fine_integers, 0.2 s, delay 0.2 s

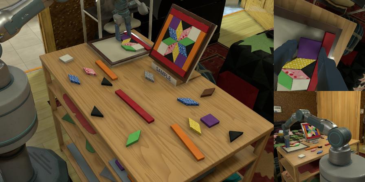R 820 -76 39, 22 -5 -97, 94 -26 22, 59. Base. Camera -348 -1160 840, 60 52 -61, 66 -75 2
81950,-7575,3933,23501,17985,2133,5891,0,0,0

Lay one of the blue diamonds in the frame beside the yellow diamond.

80333,-7850,7128,23280,18224,2249,4691,2,-1,1
